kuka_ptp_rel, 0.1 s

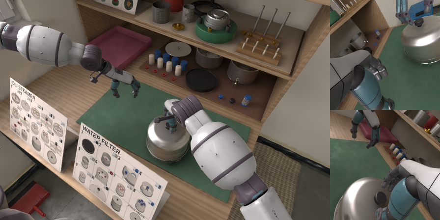R joints 88 48 -72 119 59 -63 28, 646 -51 215, -1 1 -100, 73 68 0, 56, tips 21 18 152, 34 94 154, 9 95 154. L joints 126 63 -122 113 81 -32 10, 675 245 187, 0 0 -100, -73 68 0, 63, tips 21 -16 153, 34 -100 155, 9 -100 155. Torso joints 483. Base. Camera 201 -303 926, 53 34 -77, 58 -82 3

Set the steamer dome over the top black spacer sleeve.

R: PTP_REL {A1 -0.16, A2 2.46, A3 0.84, A4 0.73, A5 1.78, A6 0.50, A7 -1.74}
R: GRIP(65.3)
R: SET_thumb({thumb_x 0.0, thumb_y 1.1, thumb_z 0.8})
L: PTP_REL {A1 -0.03, A2 -0.02, A3 0.00, A4 -0.09, A5 0.13, A6 0.04, A7 -0.14}
L: GRIP(63.6)
